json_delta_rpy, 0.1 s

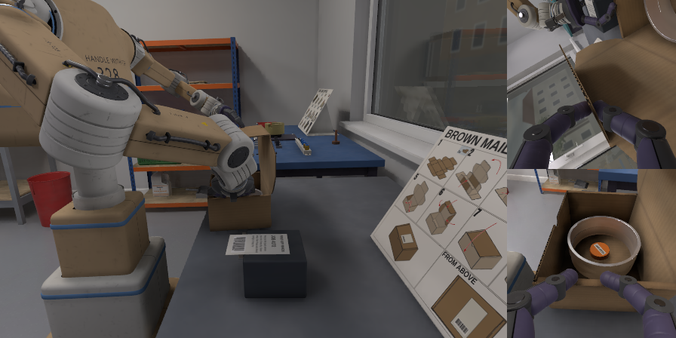R 362 -59 100, -6 85 -52, 100 6 -1, 23, tips 0 -22 145, 0 17 145. L 392 144 241, 45 -87 -20, 31 36 -88, 0, tips 0 8 145, 0 -7 146. Base. Camera 398 -804 364, 3 97 -26, 100 -3 -3

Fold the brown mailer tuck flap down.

{"right": {"grip": 0.22}, "left": {"position": {"x": 1.6, "y": 0.1, "z": -5.1}, "rotation": {"roll": 1.6, "pitch": -5.9, "yaw": 0.5}}}
